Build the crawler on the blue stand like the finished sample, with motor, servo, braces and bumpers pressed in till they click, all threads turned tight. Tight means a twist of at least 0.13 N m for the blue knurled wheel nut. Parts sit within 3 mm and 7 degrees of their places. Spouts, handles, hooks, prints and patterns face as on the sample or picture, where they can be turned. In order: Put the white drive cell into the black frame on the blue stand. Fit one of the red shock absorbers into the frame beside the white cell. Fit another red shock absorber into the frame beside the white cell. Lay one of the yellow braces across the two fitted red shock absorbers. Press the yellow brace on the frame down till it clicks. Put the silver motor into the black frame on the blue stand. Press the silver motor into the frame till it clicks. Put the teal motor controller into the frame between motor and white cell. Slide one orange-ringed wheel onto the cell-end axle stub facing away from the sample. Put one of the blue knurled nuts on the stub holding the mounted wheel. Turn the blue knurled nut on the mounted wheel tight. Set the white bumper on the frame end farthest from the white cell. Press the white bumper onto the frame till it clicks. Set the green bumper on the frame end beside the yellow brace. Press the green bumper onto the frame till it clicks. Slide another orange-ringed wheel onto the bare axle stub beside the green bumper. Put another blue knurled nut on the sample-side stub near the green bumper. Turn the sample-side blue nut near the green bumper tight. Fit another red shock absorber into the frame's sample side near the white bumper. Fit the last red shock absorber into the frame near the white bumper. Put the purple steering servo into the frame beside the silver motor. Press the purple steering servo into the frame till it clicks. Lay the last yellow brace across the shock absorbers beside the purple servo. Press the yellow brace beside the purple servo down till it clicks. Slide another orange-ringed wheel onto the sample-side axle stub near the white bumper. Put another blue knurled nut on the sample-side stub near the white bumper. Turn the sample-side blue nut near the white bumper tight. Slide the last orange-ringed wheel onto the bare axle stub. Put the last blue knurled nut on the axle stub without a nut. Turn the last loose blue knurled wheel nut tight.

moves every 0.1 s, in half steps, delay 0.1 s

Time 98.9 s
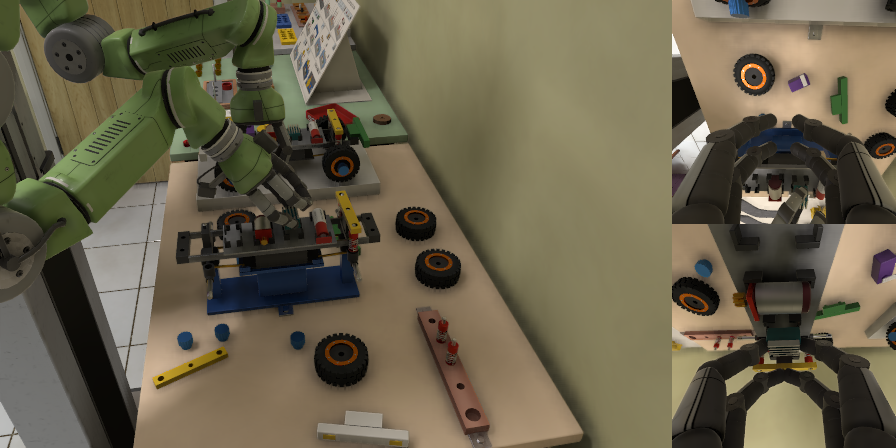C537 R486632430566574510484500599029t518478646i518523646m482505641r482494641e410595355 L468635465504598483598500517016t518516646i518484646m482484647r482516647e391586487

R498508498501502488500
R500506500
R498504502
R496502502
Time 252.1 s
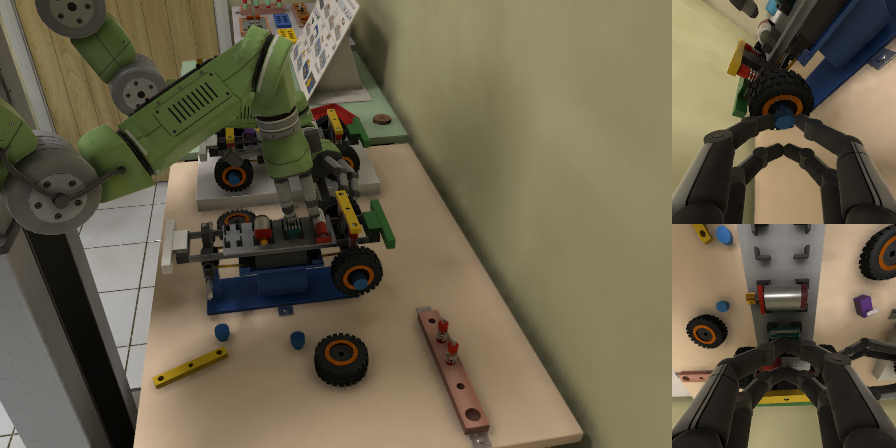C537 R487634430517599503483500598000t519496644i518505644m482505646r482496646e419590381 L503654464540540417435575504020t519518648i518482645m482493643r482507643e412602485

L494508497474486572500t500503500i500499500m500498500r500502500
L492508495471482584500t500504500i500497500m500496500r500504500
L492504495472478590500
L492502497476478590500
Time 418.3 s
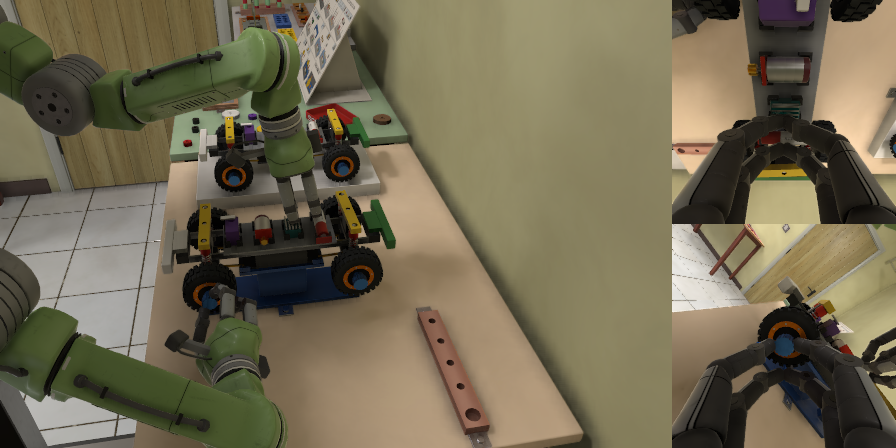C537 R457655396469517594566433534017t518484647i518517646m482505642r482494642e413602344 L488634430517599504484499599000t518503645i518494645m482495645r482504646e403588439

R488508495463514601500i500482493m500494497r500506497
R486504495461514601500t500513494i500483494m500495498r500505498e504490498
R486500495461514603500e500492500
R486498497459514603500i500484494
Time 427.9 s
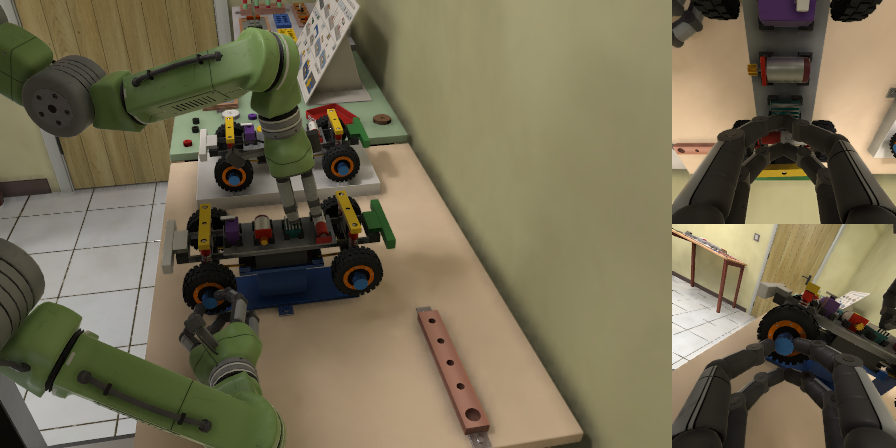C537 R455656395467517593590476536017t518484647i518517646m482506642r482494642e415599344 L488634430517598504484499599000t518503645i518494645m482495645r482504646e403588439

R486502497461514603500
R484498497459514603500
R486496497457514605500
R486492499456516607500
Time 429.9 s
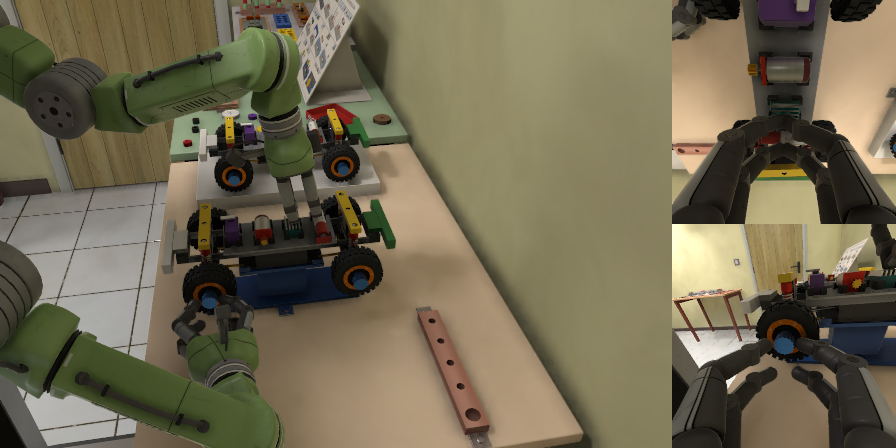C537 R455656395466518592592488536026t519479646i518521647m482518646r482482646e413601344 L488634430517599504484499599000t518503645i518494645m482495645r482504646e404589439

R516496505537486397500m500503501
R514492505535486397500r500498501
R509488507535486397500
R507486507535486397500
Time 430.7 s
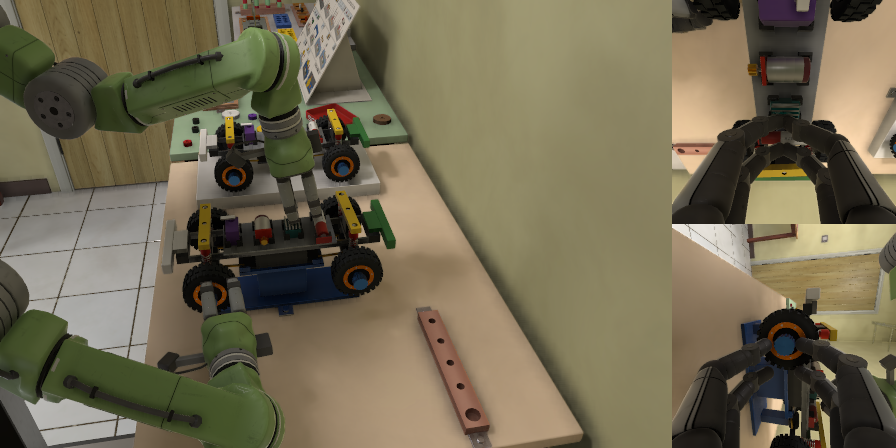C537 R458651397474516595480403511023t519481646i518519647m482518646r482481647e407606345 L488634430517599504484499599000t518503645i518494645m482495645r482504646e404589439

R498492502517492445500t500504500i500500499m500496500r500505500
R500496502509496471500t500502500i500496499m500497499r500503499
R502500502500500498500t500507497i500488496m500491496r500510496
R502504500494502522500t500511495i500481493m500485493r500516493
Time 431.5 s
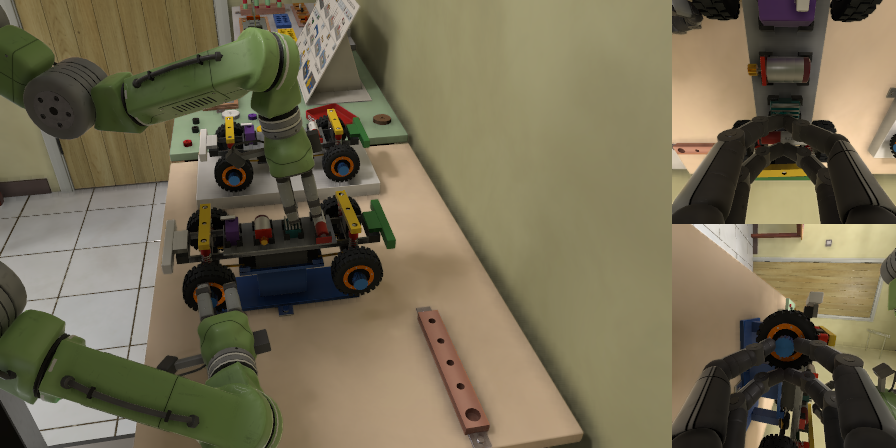C537 R458652397472516595506402518017t519484646i518517646m482506642r482494643e409605344 L488634430517598504484499599000t518503645i518494645m482495645r482504646e404589439

R498516496467512603500
R494516495465514603500
R492514495463514603500
R490512495463512603500
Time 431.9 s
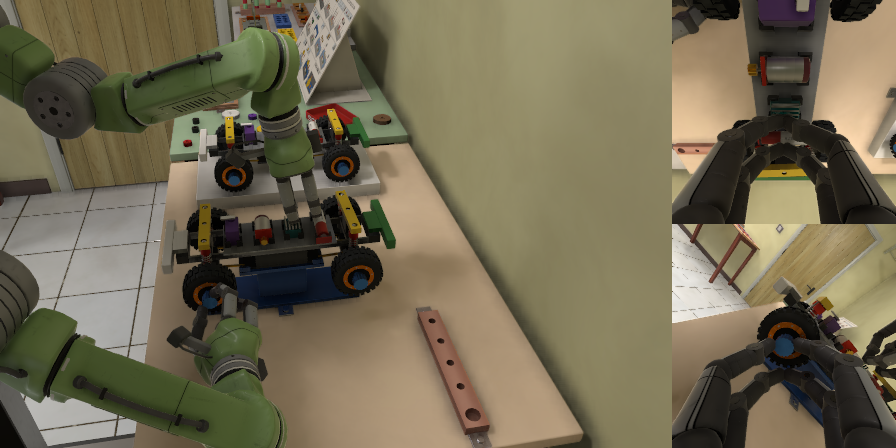C537 R457655396469517594572440535017t519484646i518517646m482506643r482494643e412603344 L488634430517598504484499599000t518503645i518494645m482495645r482504646e404589439

R486510495463512603500
R486506495461514601500e502490500
R484504495459514603500e496492500
R484500497459514605500
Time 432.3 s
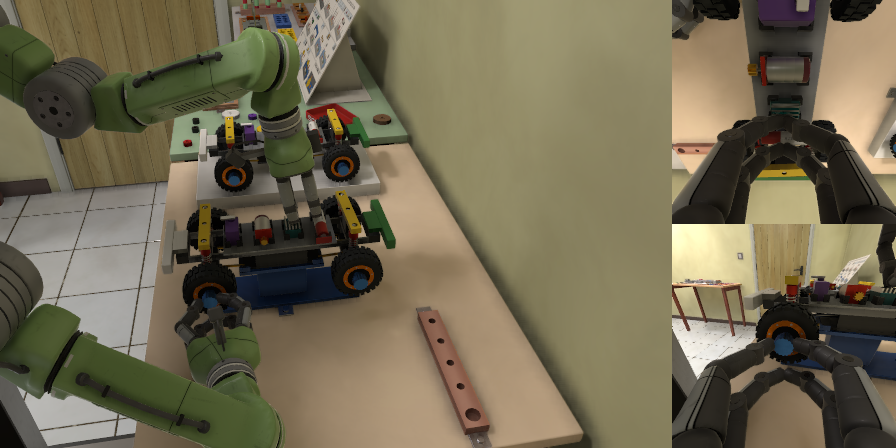C537 R454656395465518592593515532017t519483647i518516646m482506643r482494643e413601344 L488634430517599504484499599000t518503645i518494645m482495645r482504646e404589439

R484496497457516605500
R486494499455516604500
R488490499454516606500
R490488499454516606500
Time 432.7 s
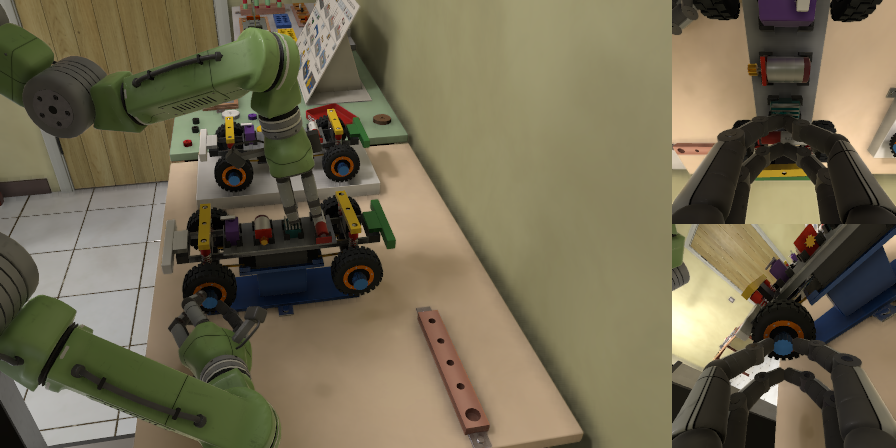C537 R451654394462518591556583507016t519484646i518516647m482506643r482494643e414596344 L488634430517598504484499599000t518503645i518494645m482495645r482504646e404589439

R492488499455514596500
R494490501461512583500
R496494502476508550500
R496500500490502519500
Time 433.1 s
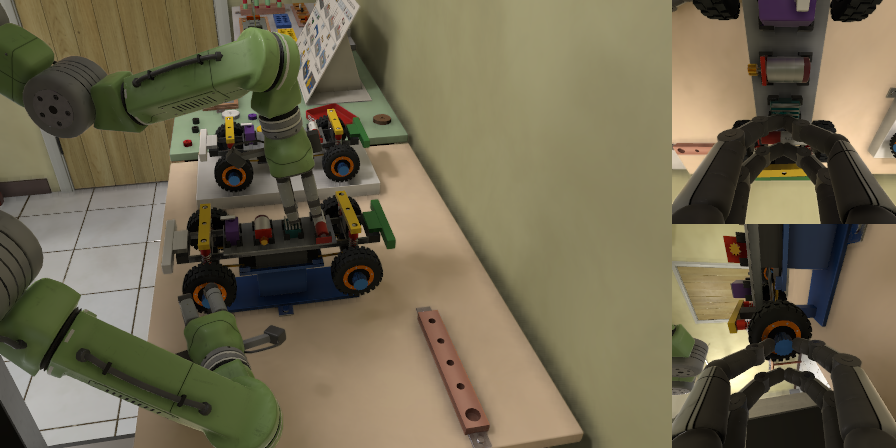C537 R450651394460519589502598480017t519484646i518517647m482506643r482494643e417591344 L488634430517599504484499599000t518503645i518494645m482495645r482504646e404589439

hold
R496504500498500502500
hold
Rt500510496i500484493m500493497r500507496
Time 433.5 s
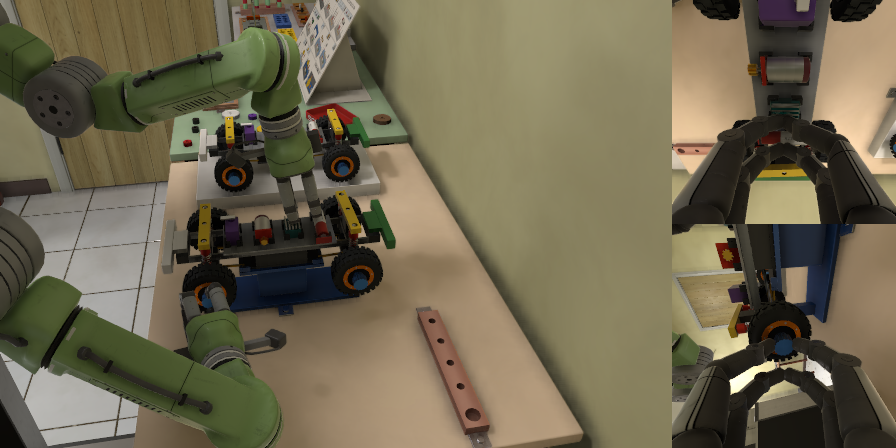C537 R450651394460519590500598480017t519484646i518517647m482506643r482494643e417591344 L488634430517599504484499599000t518503645i518494645m482495645r482504646e404589439

R496504500503498494500t500503499i500495498m500498499r500502499
R496506500507496485500t500499500i500501500m500501500r500499500
R498510500517492461500t500499500i500501500r500499500
R500514502528488438500t500499500i500502500m500502500r500498500
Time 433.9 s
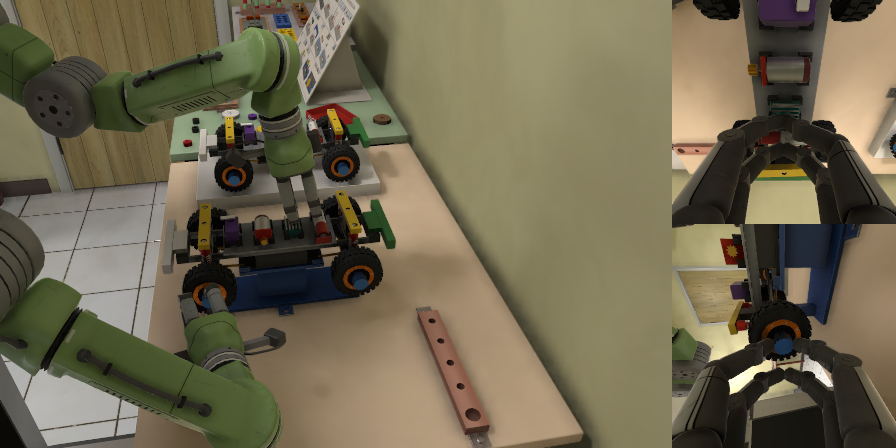C537 R450652394460518590514598487020t519482646i518518647m482507643r482493643e417592344 L488634430517599504484499599000t518503645i518494645m482495645r482504646e404589439

R504516502536486415500t500499500i500503500m500502500r500498500e484530501 Le492506501
R506516503543484401500t500498500i500504500m500503500r500497500
R508514505545484396500t500498499
R514510505546484394500m500504501r500496501
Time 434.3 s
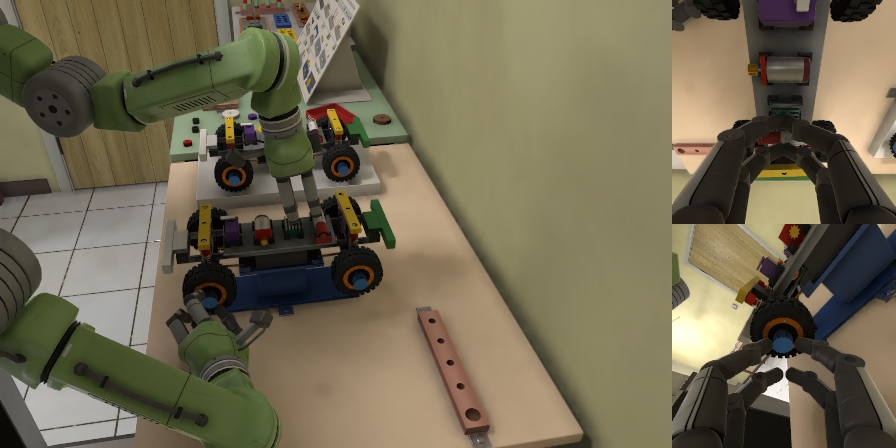C537 R451655395462518591573566517026t519480646i518521647m482510643r482490643e414598344 L488634430517599504484499599000t518503645i518494645m482495645r482504646e403588439

R516508503544484393500t499500500m500507502r500492502
R518506506541484395500t500501501i500500499m500508503r500492503
R516502505539486397500t500500501i500499499m500507502r500492502
R515498507539486397500m500505502
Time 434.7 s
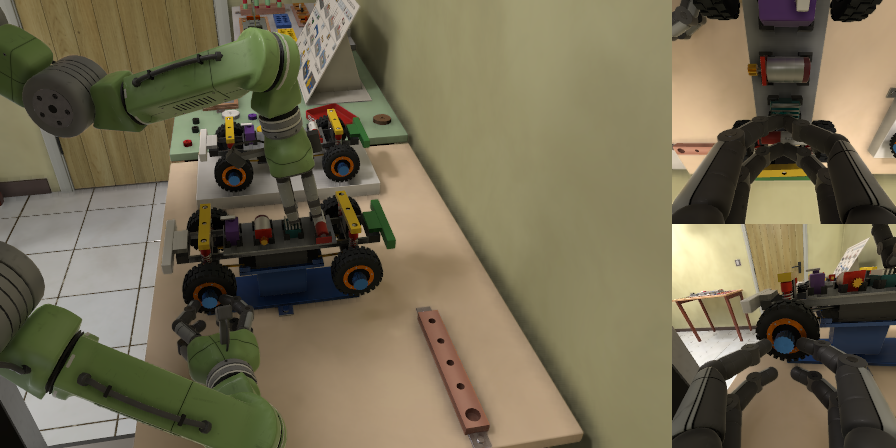C537 R455656395466518592591479537026t518480646i518521647m482518646r482482646e413602344 L488634430517599504484499599000t518503645i518494645m482495645r482504646e403588439

R513494507537486395500m500503501r500497501
R513492507535486397500m500502501
R510488505535486397500
R508486505535486395500m500501500
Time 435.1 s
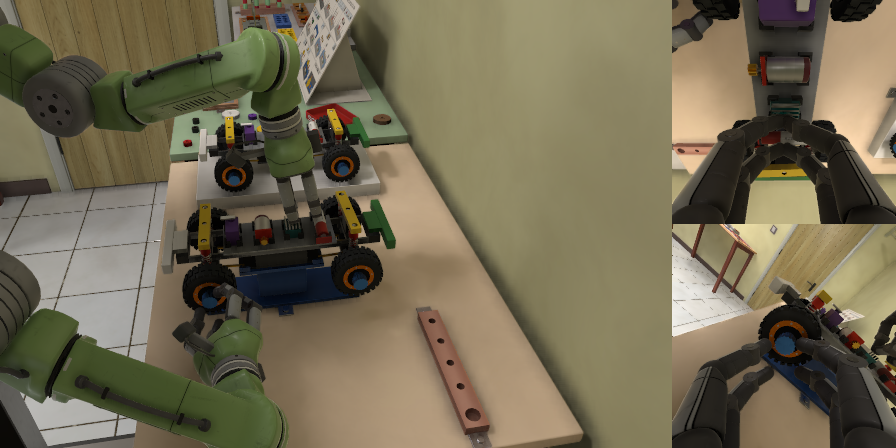C537 R457655397469517594552421532026t518479647i518521647m482520647r482479647e411604344 L488634430517599504484499599000t518503645i518494645m482495645r482504646e403588439

R504486504533488395500
R502484504531488396500t500503500i500497500m500497500r500503500
R500486504528488406500t500505500i500495500m500495500r500505500
R498488504523490422500r500505500
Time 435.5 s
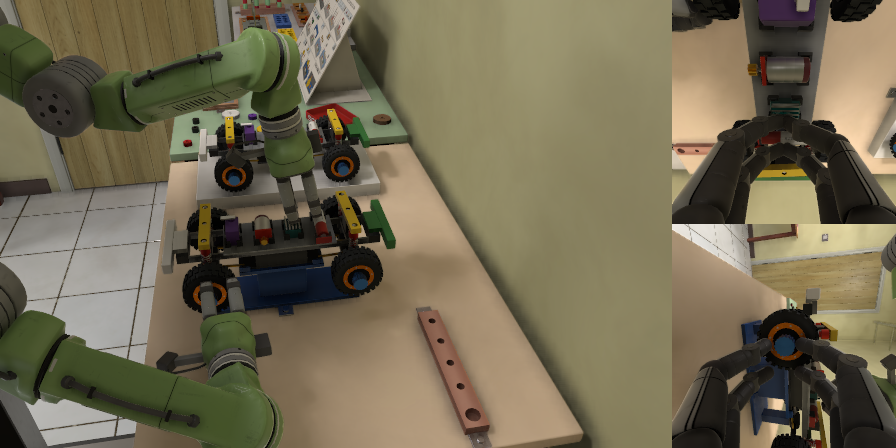C537 R458651397474517595474404510021t518482647i518519647m482517646r482482647e406606345 L488634430517599504484499599000t518503645i518494645m482495645r482504646e403588439

R498492502517494447500i500499500m500499500r500502500
R498496502509496471500t500503498i500494497m500496498r500506497
R500500502500500496500t500508496i500486494m500489495r500512494
R502504502494502520500t500509496m500488495
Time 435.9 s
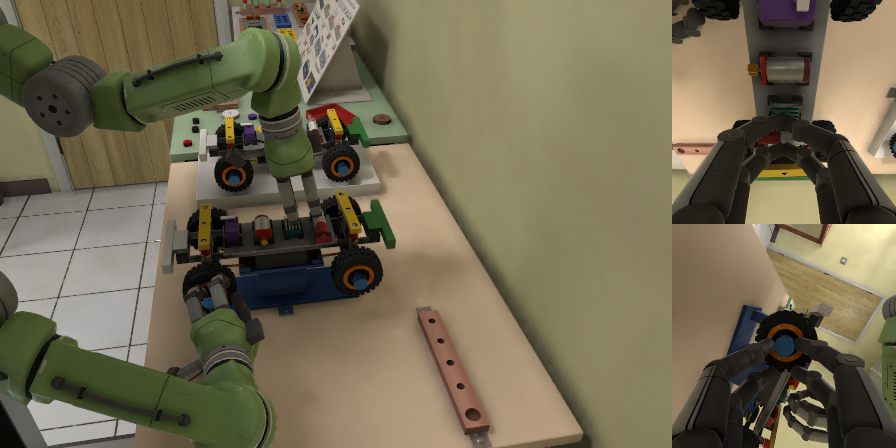C537 R458650397475516596457410504018t519483646i518518646m482513645r482488644e405606345 L488634430517599504484499599000t518503645i518494645m482495645r482504646e403588439

R504508500485506551500t500505498i500492498m500496499r500503499
R506512499477510578500t500504499m500502501
R504516498472512594500t500505499i500492498m500501501
R500516498469512600500t500506497i500489496m500498499r500502499
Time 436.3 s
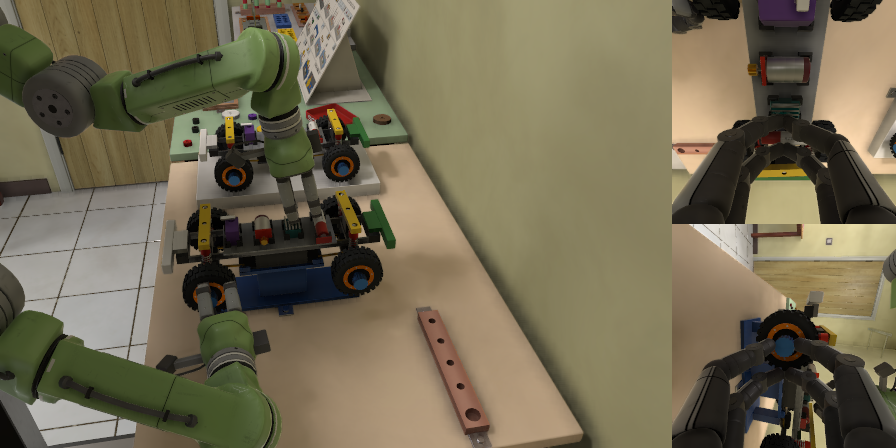C537 R458652397473517595507402519019t519484646i518518646m482509643r482492643e408605344 L488634430517598504484499599000t518503645i518494645m482495645r482504646e403588439

R496516498467512603500t500508497i500486495m500496498r500504498
R494516497465512603500t500509496i500484494m500494497r500506497
R492514495465514603500t500510496i500483493m500493497r500507497
R488512495463514601500t500512496i500481493m500492497r500508497
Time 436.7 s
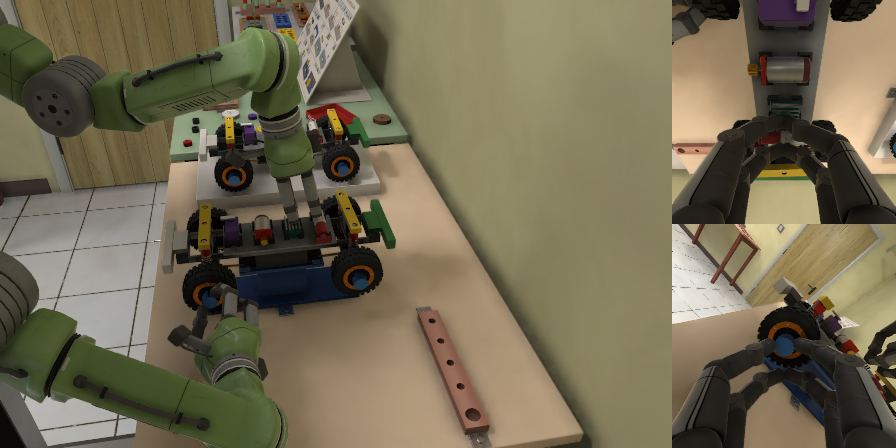C537 R457655396468517593572441535017t518484646i518517646m482506642r482494642e412603344 L488634430517598504484499599000t518503645i518494645m482495645r482504646e403588439

R486508495463514603500t500512495
R484506497461514603500
R484502497461514603500e504488500
R484496497459516603500e498492500
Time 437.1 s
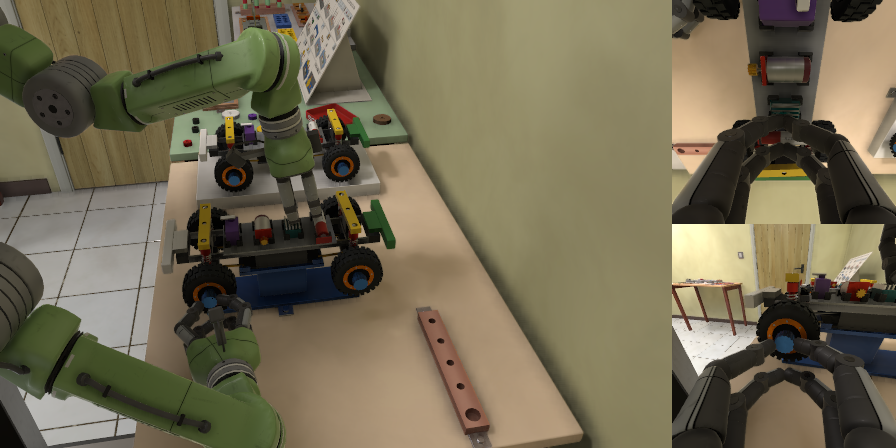C537 R454656395465518592593516533017t518484646i518517646m482506643r482494642e414601344 L488634430517599504484499599000t518503645i518494645m482495645r482504646e403588439

R486492499457516605500
R488488501457516605500
R492484501456518607500
R494484501455516604500
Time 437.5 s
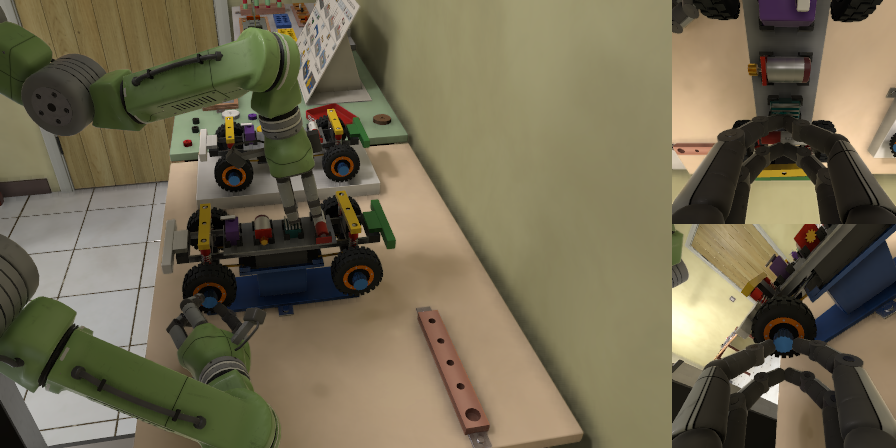C537 R450655394461518590555583507015t517484646i518516646m482506643r482494642e414597344 L488634430517599504484499599000t518503645i518494645m482495645r482504646e403588439

R502482502457516597500
R506484503463514583500i499485494
R512488505476510550500
Ri499488495
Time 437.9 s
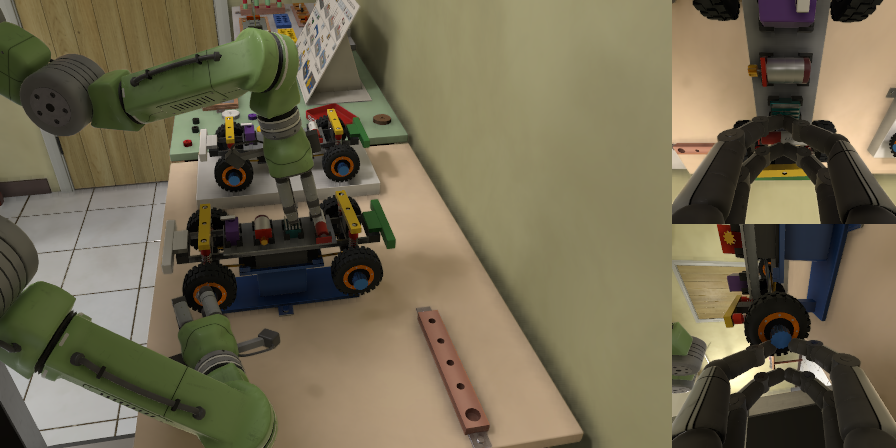C537 R448652394458519589500598479012t517485645i518512645m482506643r482494642e416591344 L488634430517598504484499599000t518503645i518494645m482495645r482504646e403588439

Ri499489496
Ri498489496
R514500505t501509497i499492497m500495498r500505498
R514500505503500494500t501503499i500497499m500498499r500502499
R513502507507500485500t500499500i500500499m500501500r500499500
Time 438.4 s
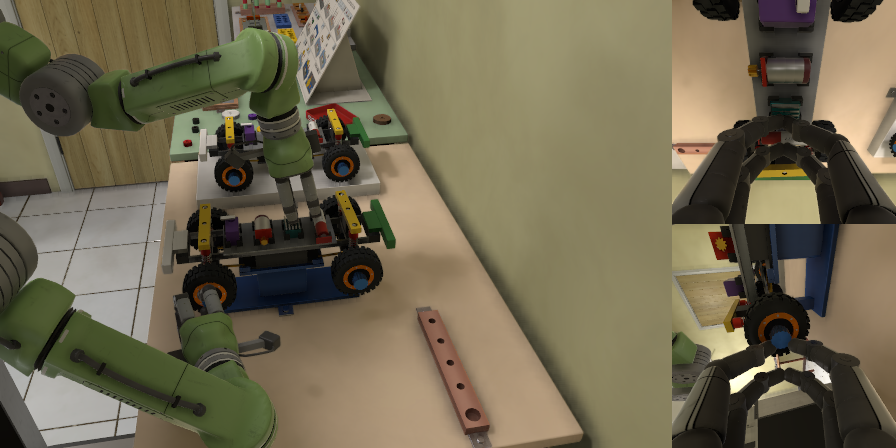C537 R448652394458519589500598479012t516484646i518513645m482506643r482494642e416591344 L488634430517598504484499599000t518503645i518494645m482495645r482504646e403588439

R513504507515498471500t500499500i500501500m500501500r500499500
R512508505520494460500t500499500i500500499m500502500r500498500
R508510503525490444500t500499499i500500499m500502500r500498500
R508510503530490434500t500499499i500500499m500503500r500497500
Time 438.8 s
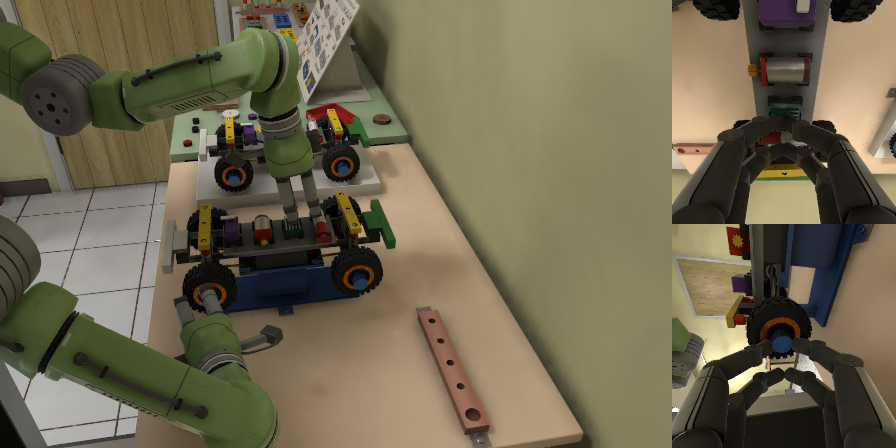C537 R450653394460518590524597491019t516481646i518516646m482508643r482492643e416594344 L488634430517598504484499599000t518503645i518494645m482495645r482504646e403588439

R508510503530490430500m500502500r500498500
R506510503530490428500t501499500
R508510503530490428500e490524501 Le492506501
R510508503530488430500t500501500
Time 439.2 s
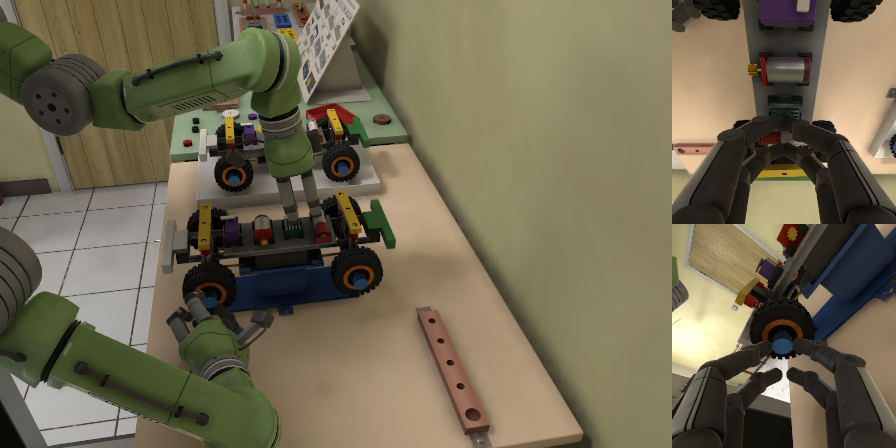C537 R451655395462518591568572514022t517480645i518517645m482510643r482490643e414598344 L488634430517599504484499599000t518503645i518494645m482495645r482504646e403588439

R510506505528488430500t500502500
R512504505528490430500
R510504503526490430500
R510502503526490432500
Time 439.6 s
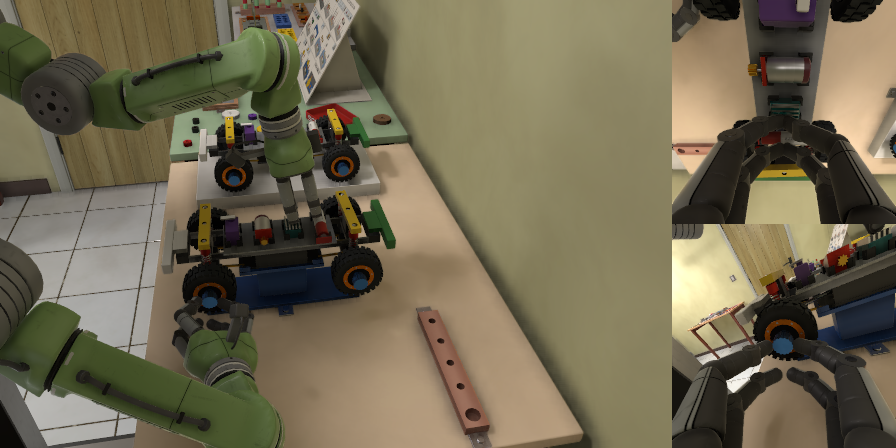C537 R453656395464518592592524531021t517481646i518518645m482510643r482490643e413601344 L488634430517599504484499599000t518503645i518494645m482495645r482504646e403587439

R508502505523492442500i500498500
R508500505518494451500t501501501i500503502m500505504r500495504
R506500503513496467500t502503501m500503504r500497504
R502500502508496481500m500501503
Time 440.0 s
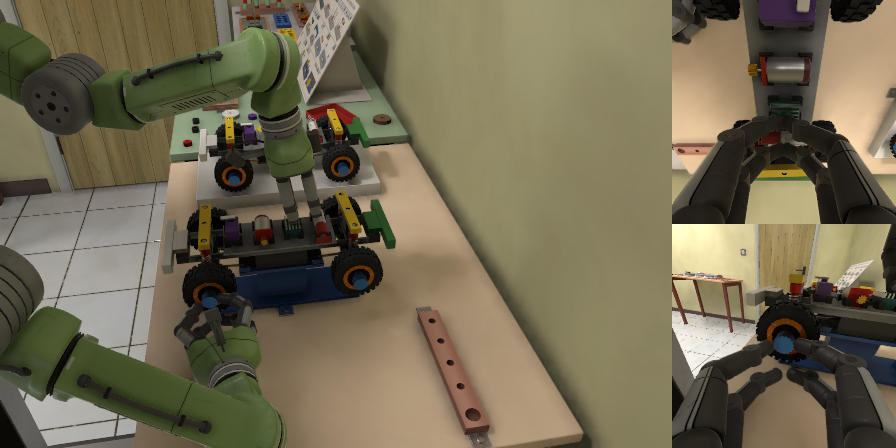C537 R455656396466518593591481537022t517482646i518519646m482512645r482488645e413602344 L488634430517599504484499599000t518503645i518494645m482495645r482504646e403587439

R502500502503498490500t501505500i500501500r500501501
Rt500505498i500491497m500493497r500507497
Rt500514493i500477490m500480490r500520490
Rt500522489i500467484m500471483r500529483
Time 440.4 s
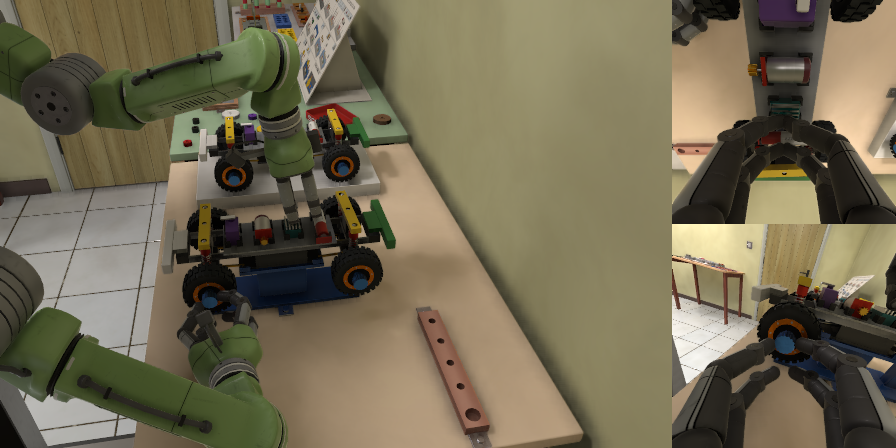C537 R455656396466518592589474537019t519484647i518519646m482510645r482490645e413603344 L488634430517599504484499599000t518503645i518494645m482495645r482504646e403587439

Rt500522489
R500500500498502504500t500523489i500468484m500477486r500523486
R498500500492502519500t500524488m500476486r500524486
R496500500487504535500i500468484
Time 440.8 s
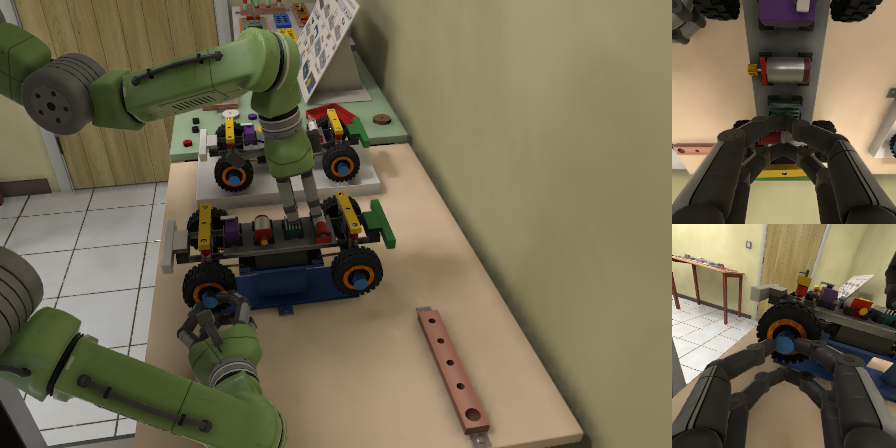C537 R455656396467518593590477537016t518485646i518517646m482505643r482495643e413602344 L488634430517599504484499599000t518503645i518494645m482495645r482504646e403587439

R494500497484506541500i500467483m500475485r500525485
R494500497484506543500t501525487i500466482m500474483r500526484
R494498499484506545500
R496496500484506543500
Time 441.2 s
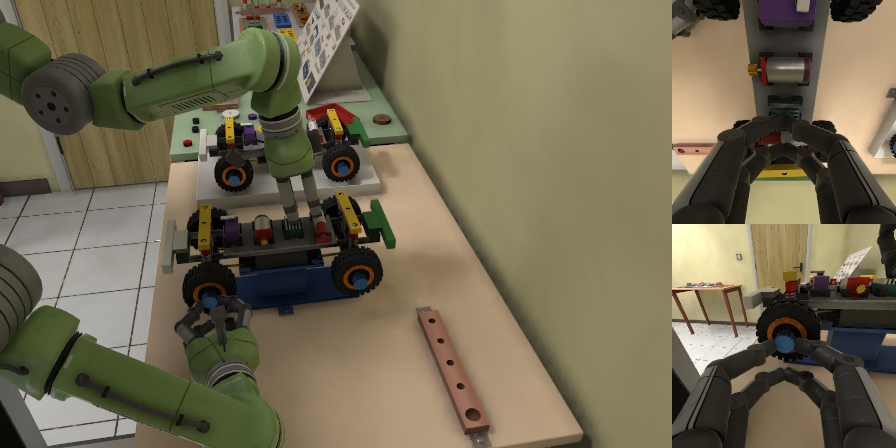C537 R454657395465518592594509534015t517485646i518516645m482505643r482495643e413601344 L488634430517599504484499599000t518503645i518494645m482495645r482504646e403587439

R498496500490504527500
hold
hold
hold
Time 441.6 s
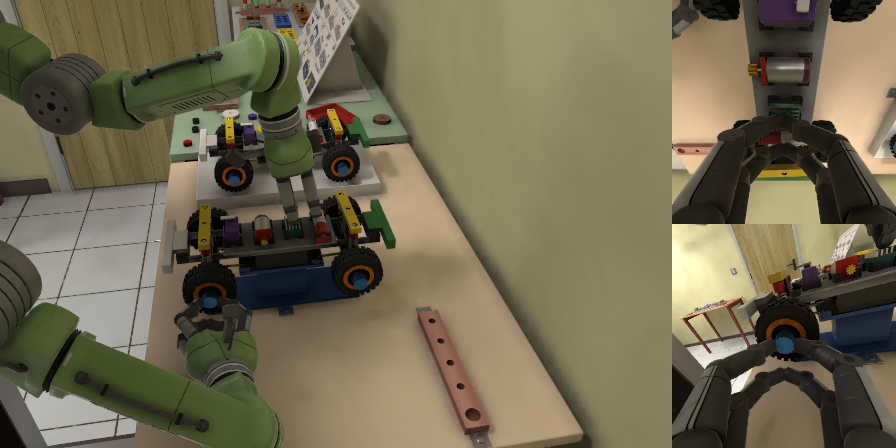C537 R453656395464518592592525531016t518485646i518516645m482505643r482495643e413600344 L488634430517599504484499599000t518503645i518494645m482495645r482504646e403587439

hold
R504500502503498492500t501513494i500482493m500486493r500514493
R504502502508496483500t499500500i500499500m500499500r500501500
R506502503511496471500t500499500i500501500m500501500r500499500
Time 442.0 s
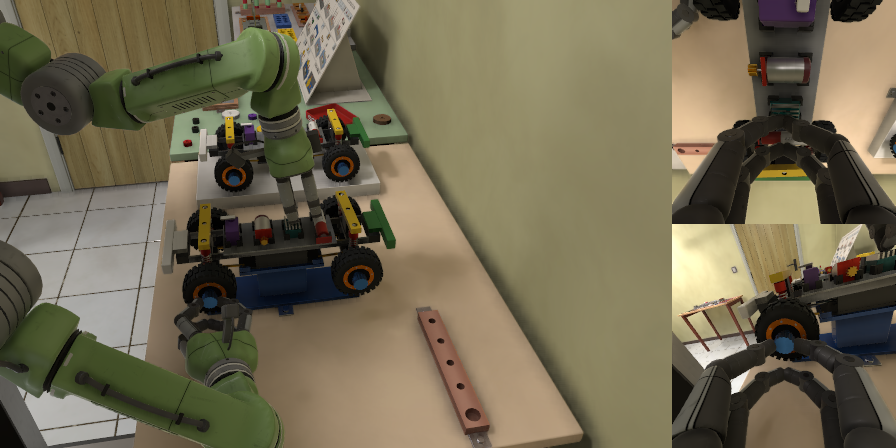C537 R453656395464518592593518532017t518484646i518517646m482505644r482494644e414601344 L488634430517599504484499599000t518503645i518494645m482495645r482504646e403587439

R508500503513494461500t500499500i500502500m500501500r500499500
R506500503516494457500t500499499i500502500m500501499r500499499
R506500505516494459500t501501500i500501501m500505503r500495503
R506500505513496467500t501514495i500483494m500488495r500512495
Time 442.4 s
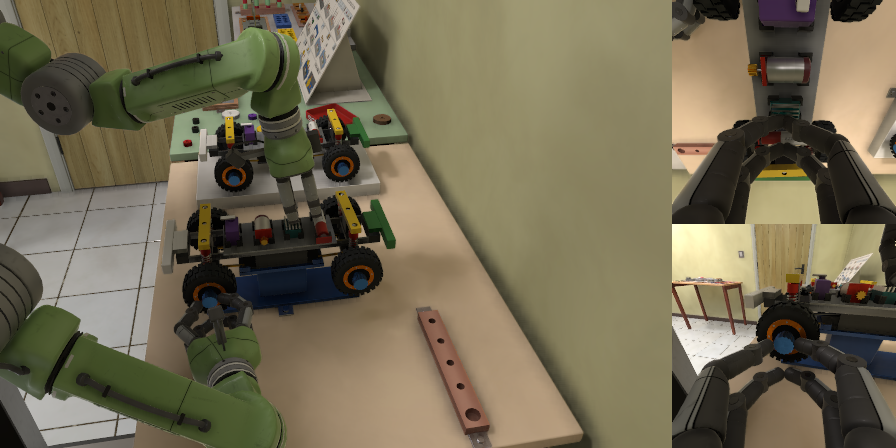C537 R455656396466518592592487536022t518482646i518520646m482508644r482492644e413602344 L488634430517599504484499599000t518503645i518494645m482495645r482504646e403587439

R506500503510496475500t501524489i500467484m500473485r500526485
R502500500505498486500t500529484i500460476m500465475r500535476
Rt500529483i500460475m500467475r500533476
Rt500530483m500467475r500534476
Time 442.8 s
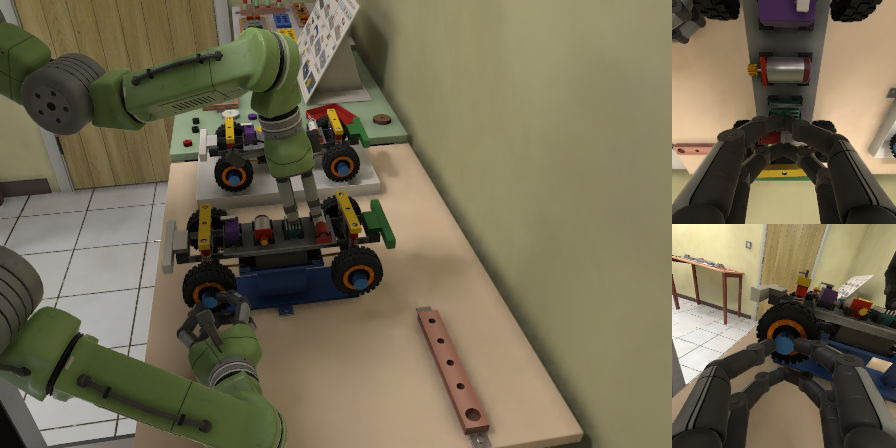C537 R455656396467518593589474537016t518485646i518517645m482504643r482495643e413602344 L488634430517599504484499599000t518503645i518494645m482495645r482504646e403587439

Rt500532482i500457472m500464473r500536473
hold
R500500500498500504500
R498500500492502519500
R496500500487504533500
